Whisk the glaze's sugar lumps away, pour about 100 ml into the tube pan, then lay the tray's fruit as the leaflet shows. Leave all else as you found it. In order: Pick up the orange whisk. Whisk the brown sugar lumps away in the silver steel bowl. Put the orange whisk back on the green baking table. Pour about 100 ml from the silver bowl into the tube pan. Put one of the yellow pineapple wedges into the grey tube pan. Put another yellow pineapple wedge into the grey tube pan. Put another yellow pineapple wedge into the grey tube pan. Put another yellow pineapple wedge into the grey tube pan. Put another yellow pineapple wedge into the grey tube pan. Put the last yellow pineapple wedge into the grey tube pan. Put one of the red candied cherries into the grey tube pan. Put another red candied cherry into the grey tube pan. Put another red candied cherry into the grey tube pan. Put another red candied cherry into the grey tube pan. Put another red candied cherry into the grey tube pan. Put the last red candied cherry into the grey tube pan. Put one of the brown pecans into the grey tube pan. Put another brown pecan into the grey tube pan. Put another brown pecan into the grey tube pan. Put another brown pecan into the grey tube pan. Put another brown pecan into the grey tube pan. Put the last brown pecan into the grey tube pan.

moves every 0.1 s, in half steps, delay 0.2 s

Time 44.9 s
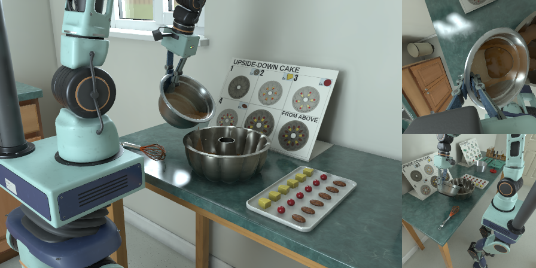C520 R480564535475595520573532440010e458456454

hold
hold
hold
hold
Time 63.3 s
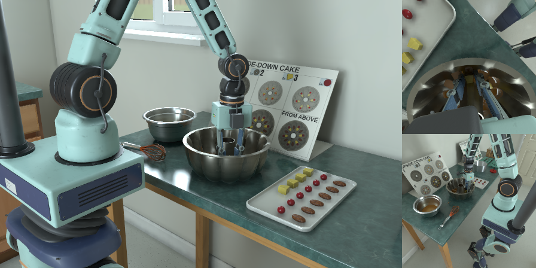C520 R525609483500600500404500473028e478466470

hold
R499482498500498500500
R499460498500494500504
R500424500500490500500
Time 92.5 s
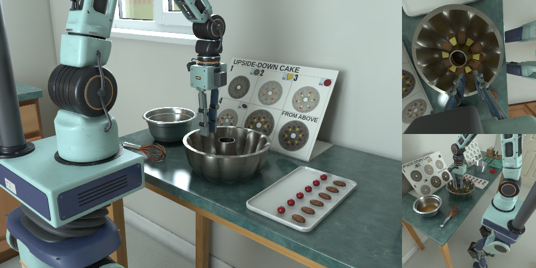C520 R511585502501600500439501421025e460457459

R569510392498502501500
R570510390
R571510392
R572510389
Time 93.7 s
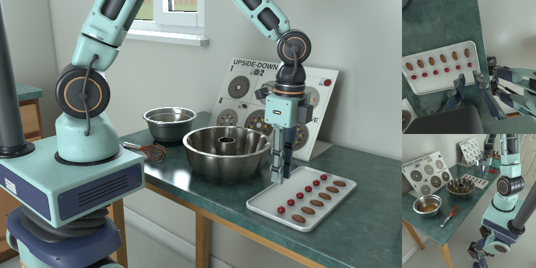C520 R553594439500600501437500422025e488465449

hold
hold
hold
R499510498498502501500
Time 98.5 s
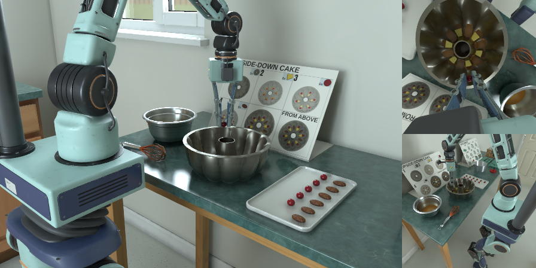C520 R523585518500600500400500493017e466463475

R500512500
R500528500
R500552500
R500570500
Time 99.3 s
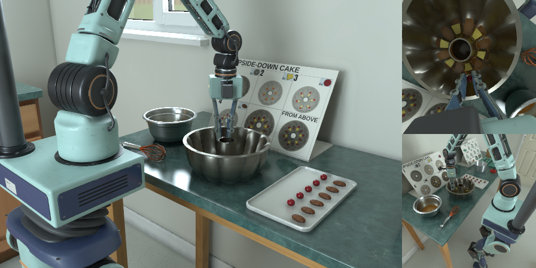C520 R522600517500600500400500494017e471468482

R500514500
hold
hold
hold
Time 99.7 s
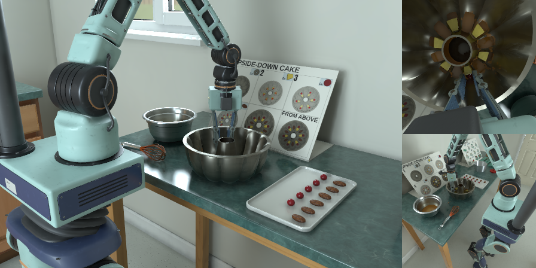C520 R523606517500600500400500494022e473471485

hold
R500484500500498500500
R500462500500494500504
R500428500500490500500
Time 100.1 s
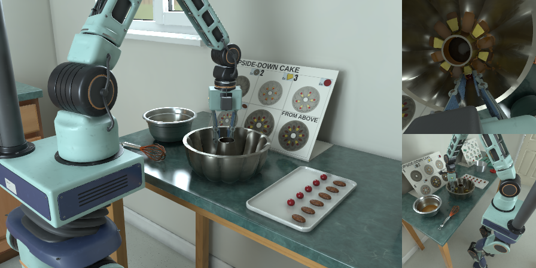C520 R523606517500600500400500494022e473471485

R503404495498486501500
R512404478498482501500
R526422455500480500500
R542458423501476502500
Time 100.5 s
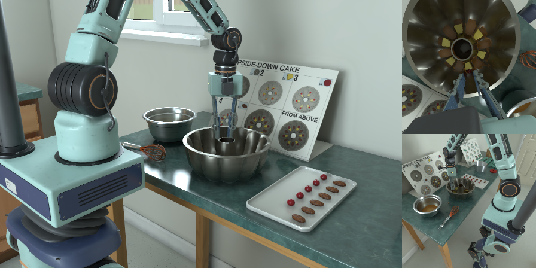C520 R523593517500600500401500487026e468465478

R556490400499472502500
R560506393498472501500
R562510390498472501500
R560510391500472500500
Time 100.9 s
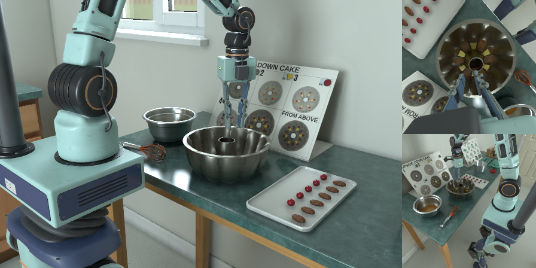C520 R531582502500600500405500469026e469461468

R562510390500472500500e539506468
R563508388499470498500e542508467
R562508390498470499500e544512471
R561512388498470499500
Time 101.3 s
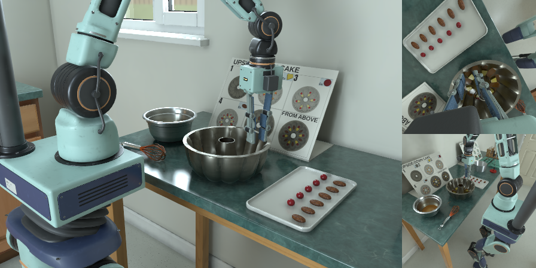C520 R545584479499600501413499450026e476462461

R557518396500472500500
R549540411500472500500
R536562437499474498500
R520562467498482499500
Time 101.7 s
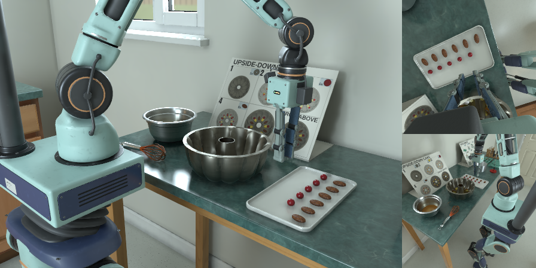C520 R558587455499600500426500433026e487466455

R505544490498490499500
R500522500
R498508501499498498500
hold
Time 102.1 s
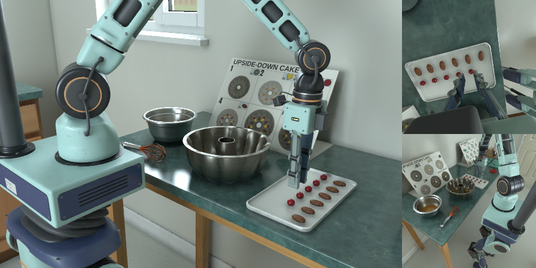C520 R563598446499600500436499423026e497472452

hold
R499510498
R496522495
R496538495
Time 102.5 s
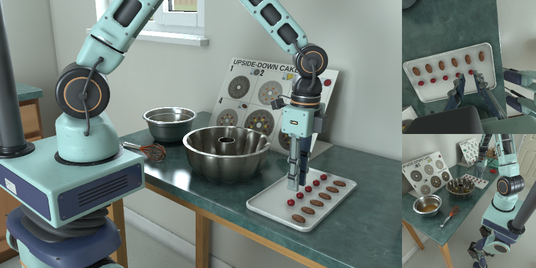C520 R563599446500600500437499422026e497472452

R494546495502502499500
R497544497
R499530498
R500514500
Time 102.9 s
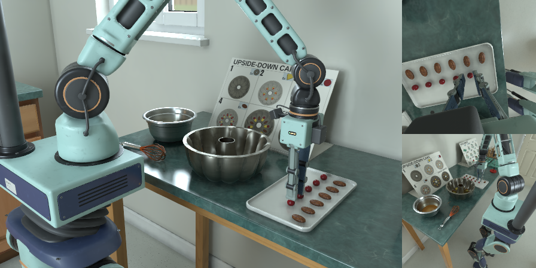C520 R562607445500600500437500423026e500474452

hold
hold
R500500500500500500489
hold
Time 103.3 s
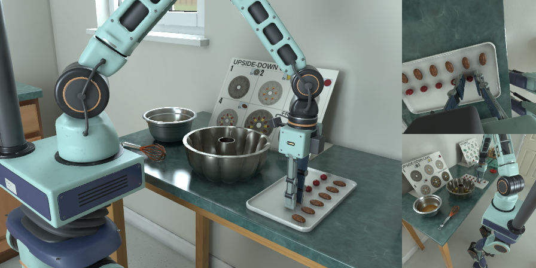C520 R562611445500600500436500423026e503476452

hold
hold
hold
hold
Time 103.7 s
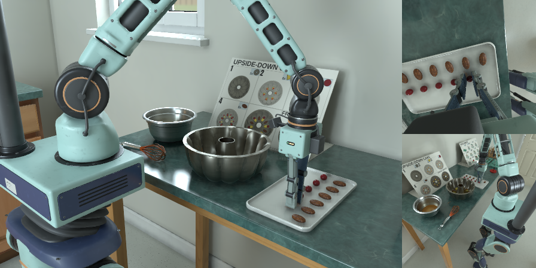C520 R562611445500600500436500423017e503476452

R500484500
R500462500500498500500
R500430500500496500500
R495406506500494500500
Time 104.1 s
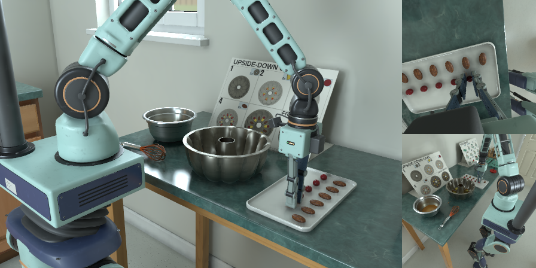C520 R562610445500600500436500423017e502476452

R483396520500494500500
R465402537498492501500
R444432564499492502500
R430464583501492502500
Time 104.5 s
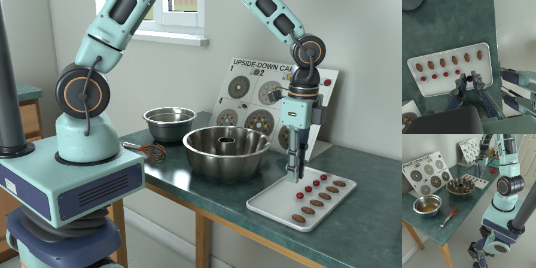C520 R561592447501600500439501420017e491467451

R422486589501492502500
R417494595501492502500
R419496594500492500500
R421496592500492500500
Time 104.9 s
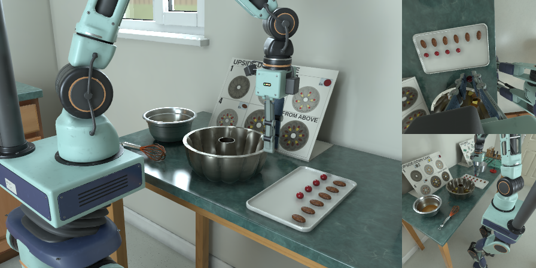C520 R546581463500600500444500417017e475460453

R419496592501492502500
R417496595501492502500
R419496594501492502500
R422498589501494502500
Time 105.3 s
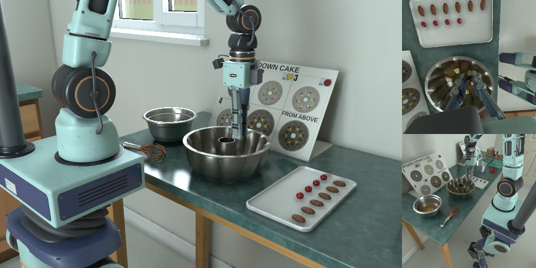C520 R529580483501600500449500414017e465457454

R430506581501494502500
R444516566502494501500
R466526541502496501500
R484530517
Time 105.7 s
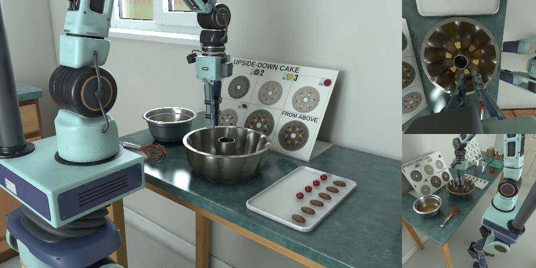C520 R512580502500600499454499411017e460456456

R497520503501498502500
hold
hold
hold
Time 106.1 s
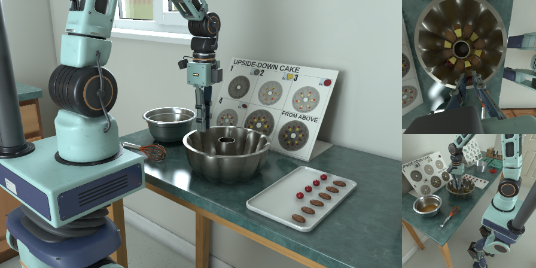C520 R507586507500600499456499410017e461457460

R502512499
R502528501502500499500
R502552501
R501570502
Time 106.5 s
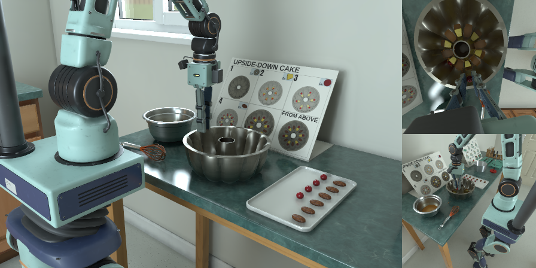C520 R507586507500600500456499410017e462458460

R501570502
R501560502
R500542500
R500528500501500498505
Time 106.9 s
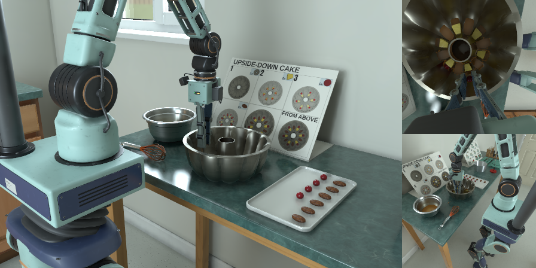C520 R507599507499600500456500410017e468461468

R500514500
hold
hold
hold
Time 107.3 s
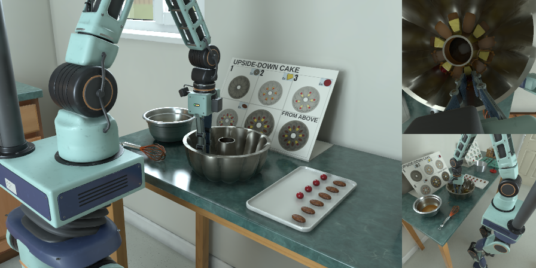C520 R507606507500600501456501410017e471464472

hold
hold
hold
R500482500500502500500
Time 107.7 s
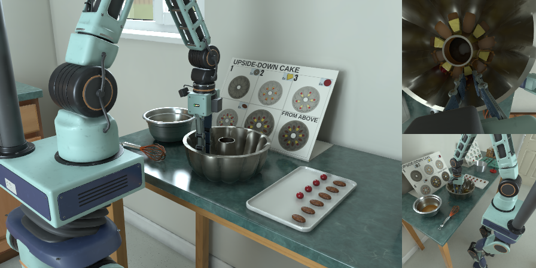C520 R507606507501600501456501410022e471464472

R500462500500502500504
R500428500500502500500
R505404496498504501500
R520406484498506501500
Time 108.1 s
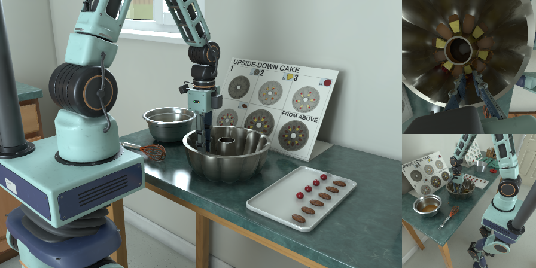C520 R507602507501600501455501411022e469462470

R540422467500506500500
R567458443501508502500
R586490425499508502500
R599506417498508501500
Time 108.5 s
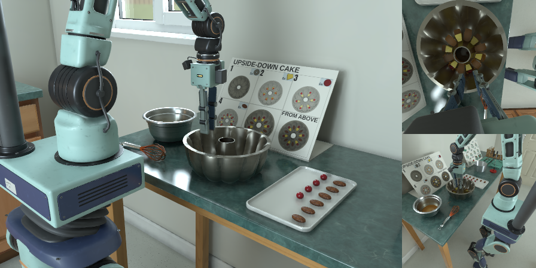C520 R512584504501600501452501412026e461457459

R597510418498508501500
R594510416500508500500
R596510416499508498500e558518493
R595508418499508498500e560522491
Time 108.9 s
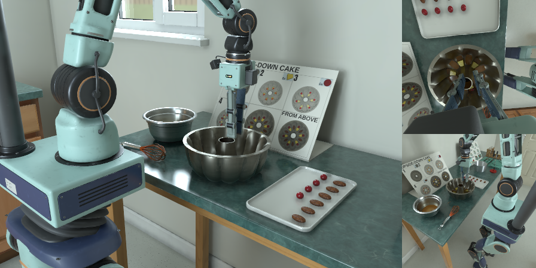C520 R531583488499600500447500415026e469459458

R593508419498508499500e562526492
R595512418498508499500
R590518424499508498500
R578540433499508498500
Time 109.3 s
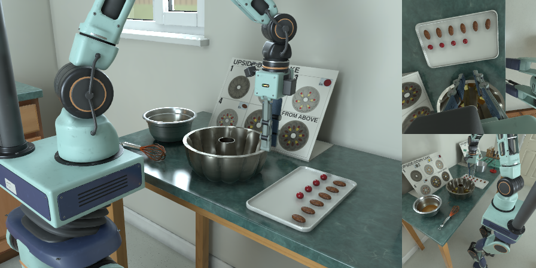C520 R552585470499600500442500419026e483464457

R555562453499508498500
R529560477
R510544493499502498500
R500522500
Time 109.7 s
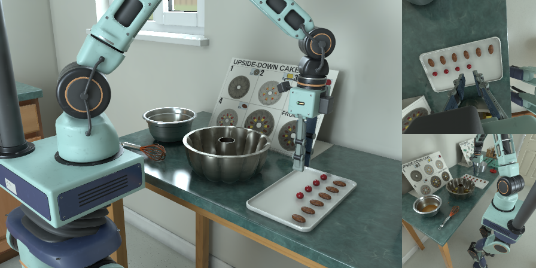C520 R569593456499600500437499422026e498473455

hold
R501500502
hold
R500502500
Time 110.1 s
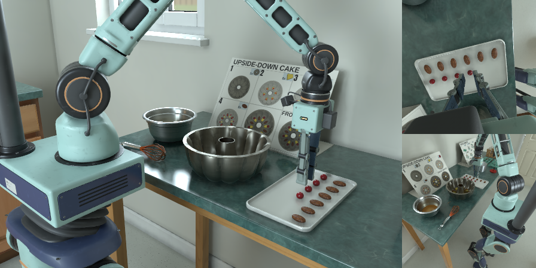C520 R570600454499600500436499423026e501475455

R498510501
R496522499
R496538499
R498546499
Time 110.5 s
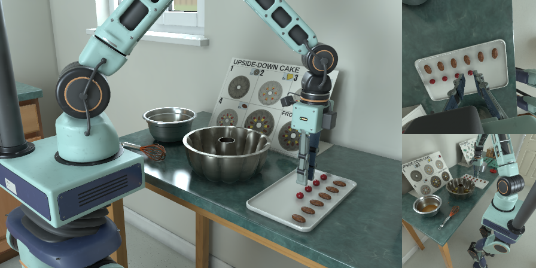C520 R570600454500600500436500423026e501476455

R498542499499500498500
R500530500
R500516500
hold
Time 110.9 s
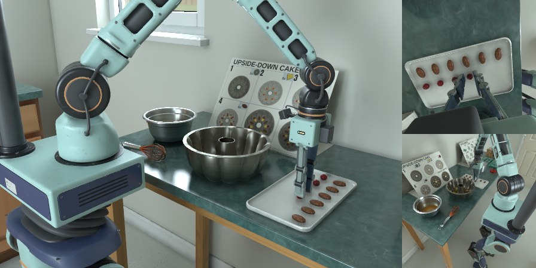C520 R569609454500600500436500423026e505479456

hold
R500498500500500500489
hold
hold
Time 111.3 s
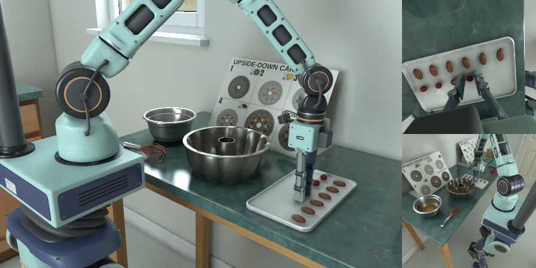C520 R569611454500600500436500423026e506480456

hold
hold
hold
R500484500500494500500
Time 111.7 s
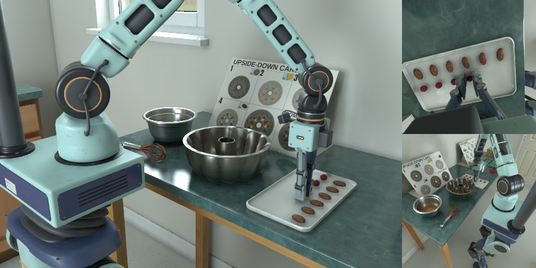C520 R569611454500600500436500423017e506480456

R500464500500488500500
R498432501500480500500
R494406502500470500500
R478396511500460500500
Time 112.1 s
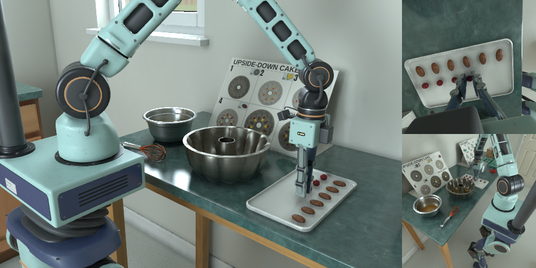C520 R569607454501600500440500420017e504478455

R455404526501452502500
R427430542501448502500
R407464554501448502500
R397486561501450502500
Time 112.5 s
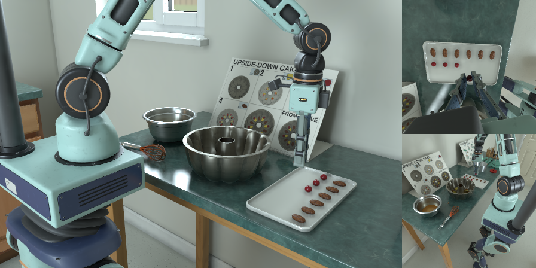C520 R564586457501600500465500406017e491467452

R391492563499452502500
R393494560499454502500
R390496565501452502500
R393496562501452502500
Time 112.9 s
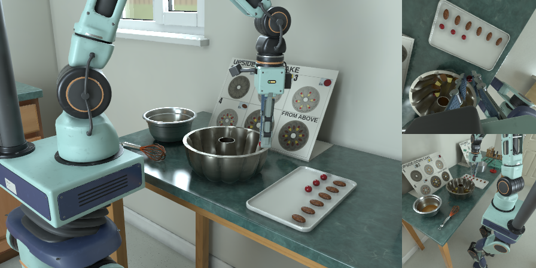C520 R543581469501600500502500400017e474459451

R393496562501452502500
R407504554501458502500
R426516545501464502500
R456526527501474504500
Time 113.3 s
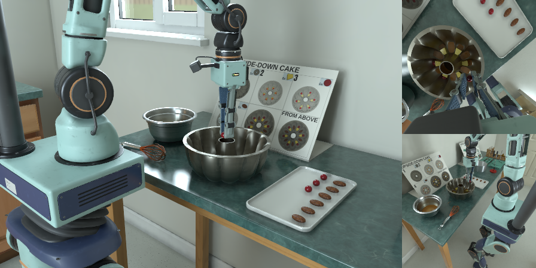C520 R520580482501600500537500407017e459455448

R481530512501486504500
R495522504501494502500
hold
hold
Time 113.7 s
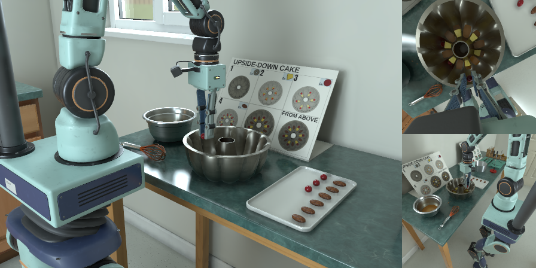C520 R509584488500600500555500417017e457455449

hold
hold
hold
R502512501
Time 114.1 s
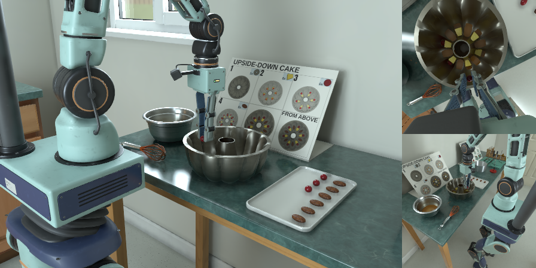C520 R508585489500600500556500417017e458455449

R502528501
R502552501
R501570502
R501572502
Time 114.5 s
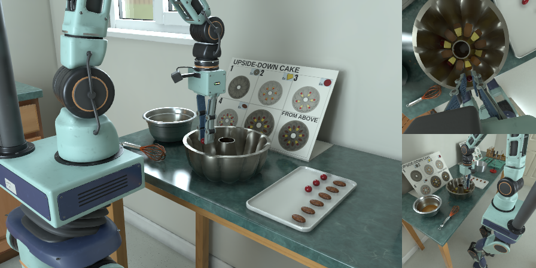C520 R509588489500600500556500417017e460456451

R501560502
R500542500
R500528500499500498505
R499514498
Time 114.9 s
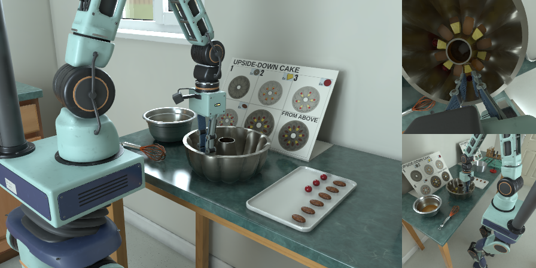C520 R509603489500600500556500417017e471460458

hold
hold
hold
hold
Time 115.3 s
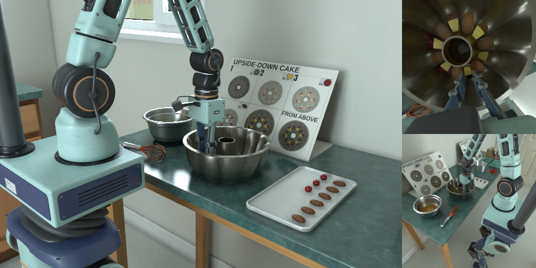C520 R509606489500600500556499417022e473461460

R501484502502504501500
R501462502502510501504
R502426499500516500500
R505400496500524500500
